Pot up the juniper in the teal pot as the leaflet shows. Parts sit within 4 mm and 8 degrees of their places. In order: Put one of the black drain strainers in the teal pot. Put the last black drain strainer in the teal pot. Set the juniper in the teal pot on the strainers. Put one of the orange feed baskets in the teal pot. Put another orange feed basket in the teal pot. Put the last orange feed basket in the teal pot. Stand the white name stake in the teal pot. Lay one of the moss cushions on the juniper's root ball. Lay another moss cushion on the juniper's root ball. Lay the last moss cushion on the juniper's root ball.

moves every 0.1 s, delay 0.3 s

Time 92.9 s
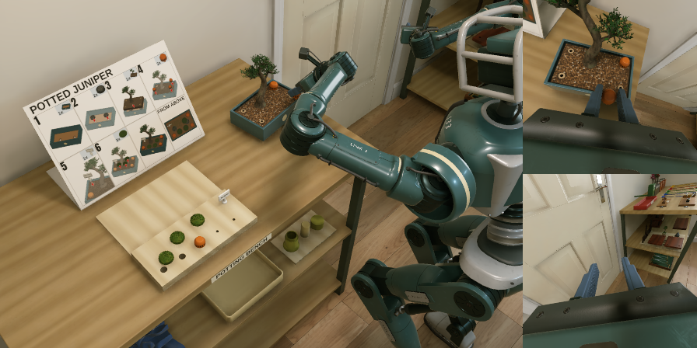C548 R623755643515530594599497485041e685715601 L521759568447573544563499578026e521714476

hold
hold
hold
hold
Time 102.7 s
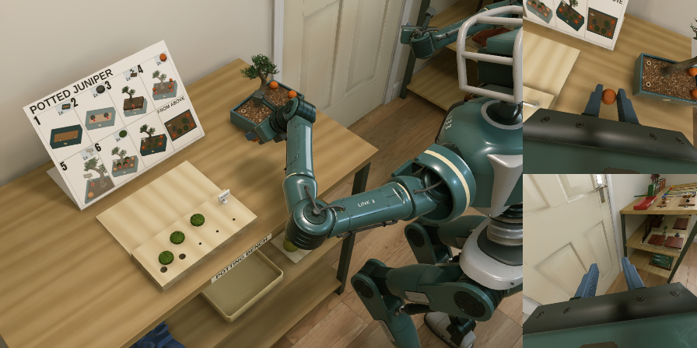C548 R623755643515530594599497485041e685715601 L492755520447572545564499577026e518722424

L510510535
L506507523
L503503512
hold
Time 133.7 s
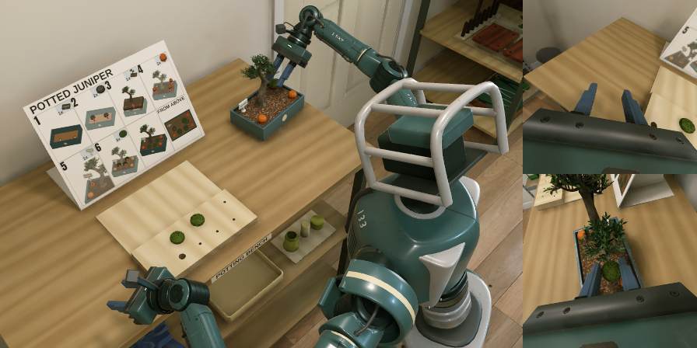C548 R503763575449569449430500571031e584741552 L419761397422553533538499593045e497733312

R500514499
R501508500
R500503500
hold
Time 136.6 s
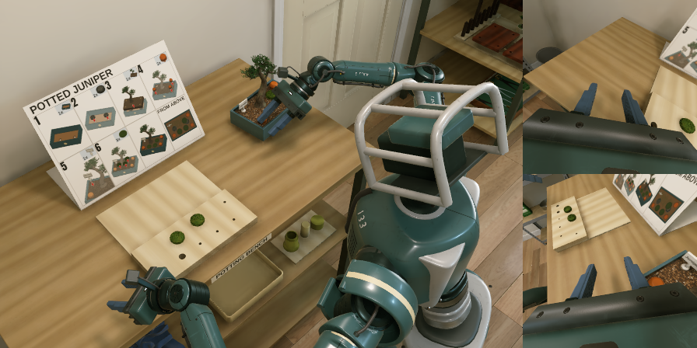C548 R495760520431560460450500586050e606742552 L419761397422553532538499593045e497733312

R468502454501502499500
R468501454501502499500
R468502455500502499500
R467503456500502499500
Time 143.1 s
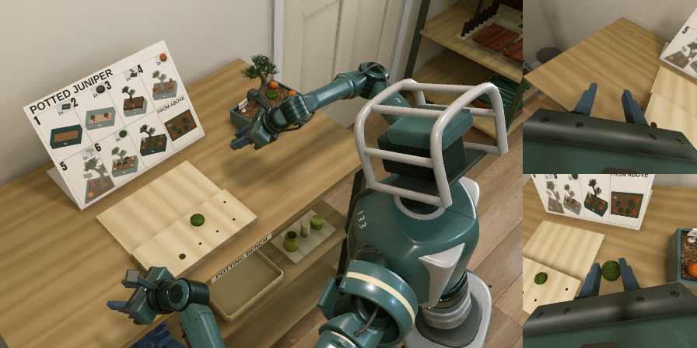C548 R481759516431568524533500594032e575737550 L419761397422553533538499593045e497733312

R531499552500516500500
R531501552501517500500
R531504551501517500500
R531508549500517500500
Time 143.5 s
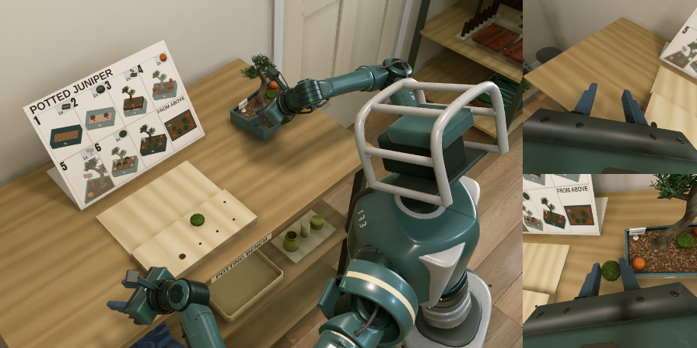C548 R494758538439569539554500584032e591738552 L419761397422553533538499593045e497733312

R529510545500516500500e528498499
R523510534500513500500
R515508523500509499500
R508505512500505499500
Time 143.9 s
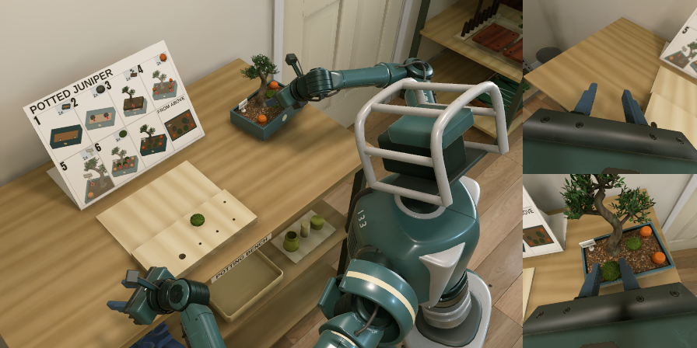C548 R507761558450569553573500569032e604738552 L419761397422553533538499593045e497733312

hold
hold
hold
hold
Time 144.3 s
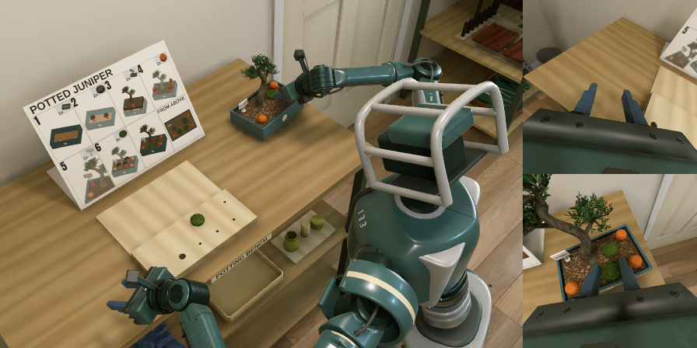C548 R511763565455569557578500562032e607738552 L419761397422553533538499593045e497733312

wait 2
R497505504501500501500
R494510508502500501500
R495513508
R498514503
R500514501
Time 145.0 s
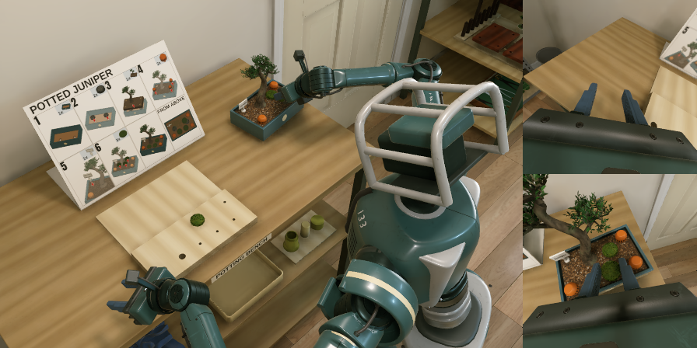C548 R509766567455568558578499562032e607739552 L419761397422553533538499593045e497733312

R500512500
R500507500
hold
R500501500
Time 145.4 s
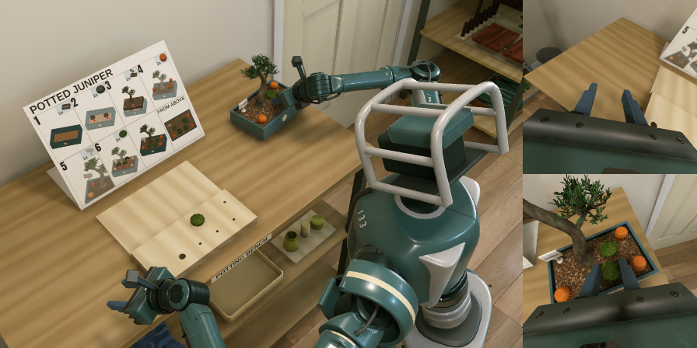C548 R509770567455568558578499562032e607740552 L419761397422553533538499593045e497733312

hold
hold
R500501500500500500510
hold
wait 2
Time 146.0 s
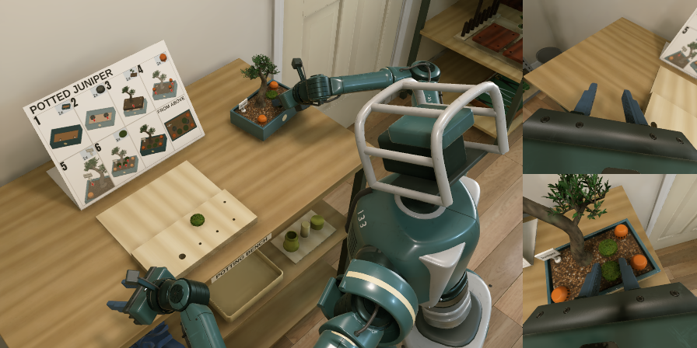C548 R509771567454567558578499562039e607740552 L419761397422553533538499593045e497733312

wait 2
R501491499
R501482496500499500508
R497476487499496499500
R491477478499491499500
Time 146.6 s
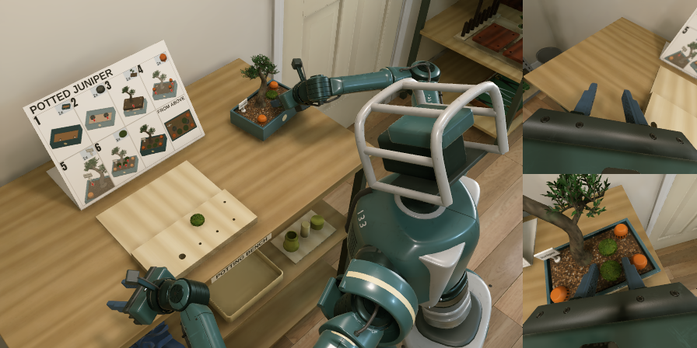C548 R509771567454567558578499562042e607740552 L419761397422553533538499593045e497733312

R483477466499486499500
R479480456499483499500
R475486450499481500500e477495502
R473493448500481500500e473496501
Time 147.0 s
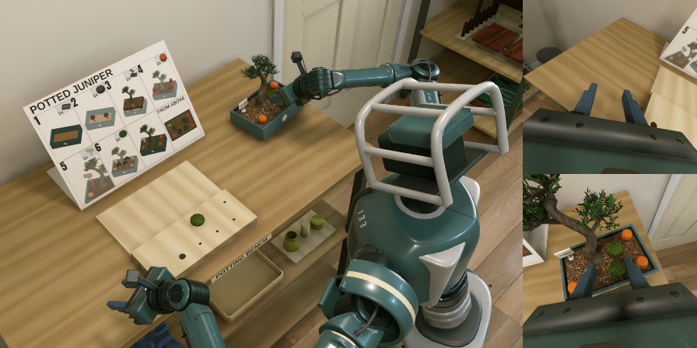C548 R507762560450568553572499569050e604738552 L419761397422553533538499593045e497733312

R472498449500481500500e471498500
R471502448499481500500e469500499
R472504448499482500500e467501497
R473505448500482500500e467501496
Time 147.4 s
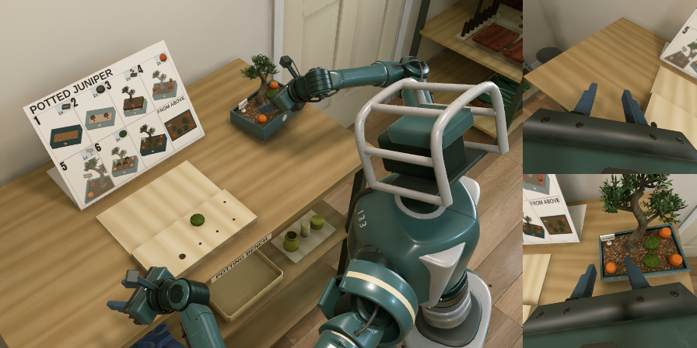C548 R497756540438569538552499586050e593737553 L419761397422553532538499593045e497733312

R473506448500482500500
R473506448500481501500
R473506447500481501500
R474506448500482502500
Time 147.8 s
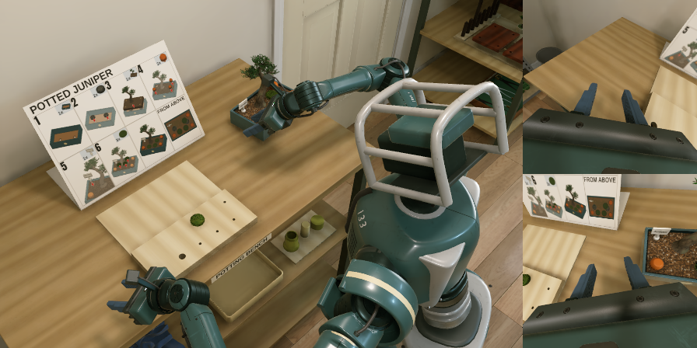C548 R485758518431569520527499596050e579737551 L419761397422553532538499593045e497733312

R475507447499481502500
R475507448499481502500e467504484
R474508448499481502500e469503484
R475509448500481502500
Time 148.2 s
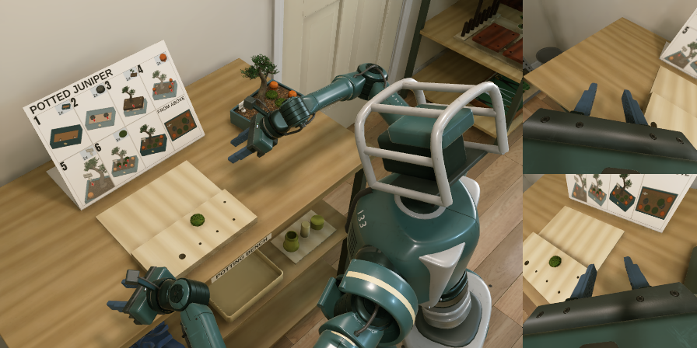C548 R474761496427568501501499600050e565740546 L419761397422553532538499593045e497733312

R476512451499482502500
R478514456499484502500
R483513466499487502500
R489509476499491502500
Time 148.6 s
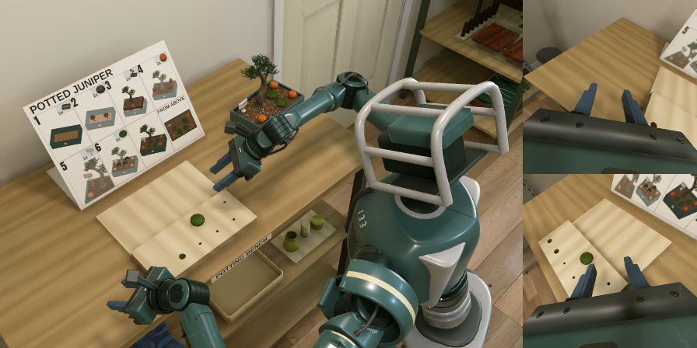C548 R462765471428566478471500596050e551742538 L419761397422553532538499593045e497733312

R495505489
R498501497500499500500
hold
hold
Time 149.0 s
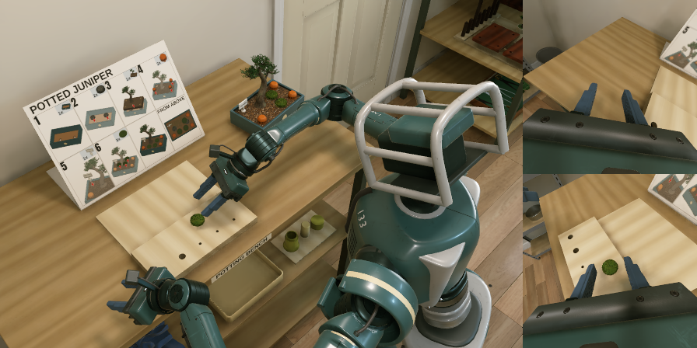C548 R457769461431564468458500591050e545746533 L419761397422553532538499593045e497733312

hold
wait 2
R495505498
R491511495500499500500
R491515495
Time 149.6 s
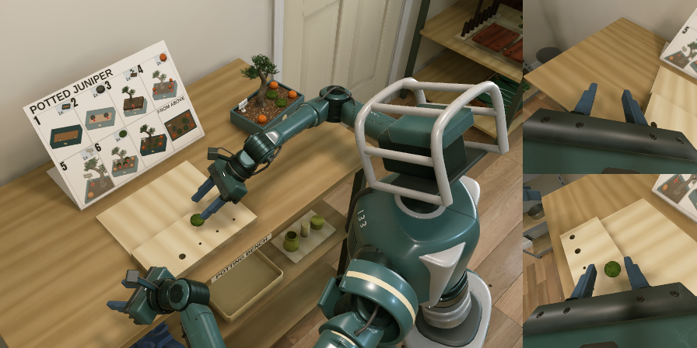C548 R457769461431565468458500591050e545746533 L419761397422553533538499593045e497733312

R494516497
R498515499
R500513500
R500508500
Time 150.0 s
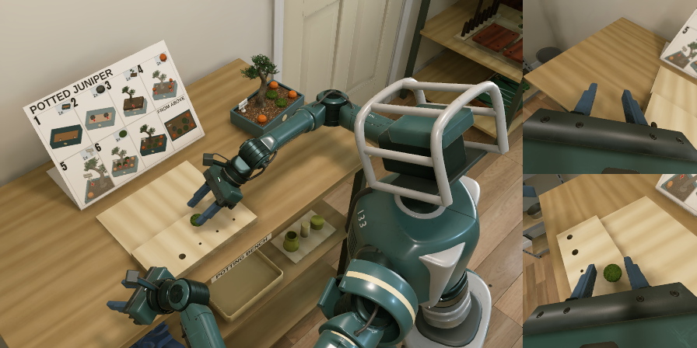C548 R454774459431565467457500590050e543748530 L419761397422553532538499593045e497733312

hold
hold
R500500500500500501497
hold
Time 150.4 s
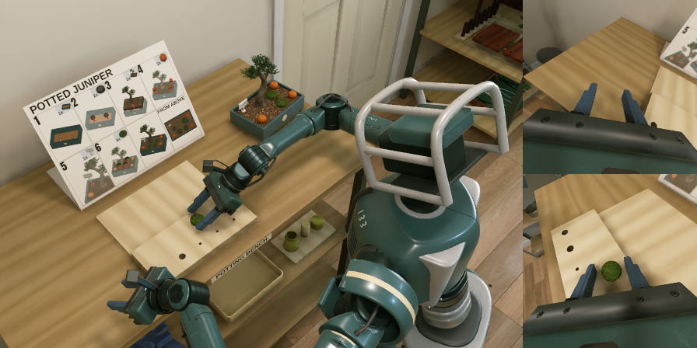C548 R454778459431565467457500590050e544751530 L419761397422553533538499593045e497733312

R500500500500500500497
R500500500
R500500500500500500497
hold
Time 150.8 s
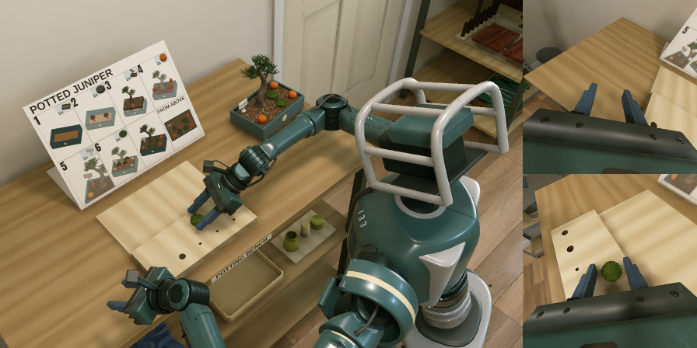C548 R454778459431564467457500590045e544751530 L419761397422553533538499593045e497733312

R500500500500500500497
hold
R500500500500500500497
hold
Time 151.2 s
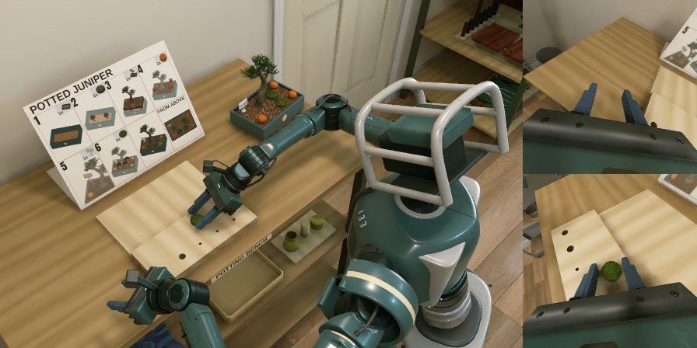C548 R454778459431564467457500590039e544751530 L419761397422553533538499593045e497733312

R500500500500500500497
hold
R500500500500500500497
hold
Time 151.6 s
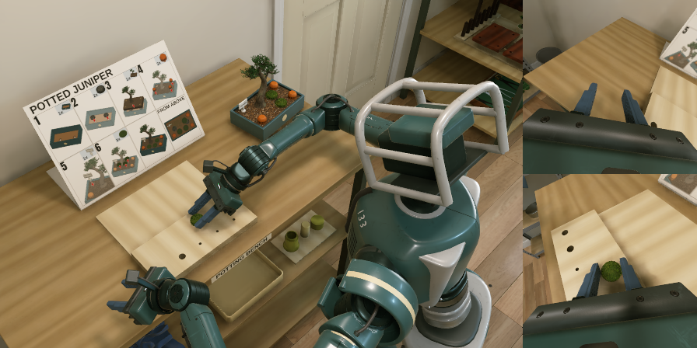C548 R454778459431564467457500590034e544751530 L419761397422553533538499593045e497733312

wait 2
R500490501500501500500
R502480504500502500500e500487503
R507472515500506500497e506483509
R513472528500511500500e514484515
R519476540500513500500e523486521
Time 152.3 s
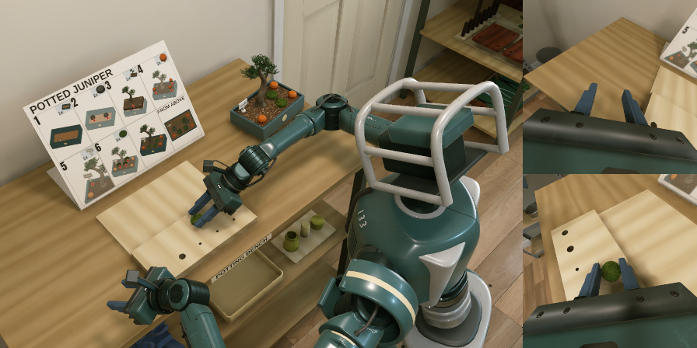C548 R454775459430564468458500591032e544748531 L419761397422553533538499593045e497733312

R523482547500514500500
R525489550500514500500
R526492551500514500500
R526496551500513500500
